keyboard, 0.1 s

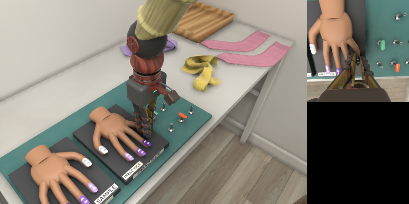R -10 521 451, -1 100 0, 67 0 74, 12. Camera 586, 1 68 73, 100 -2 0

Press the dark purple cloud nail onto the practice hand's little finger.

> x11
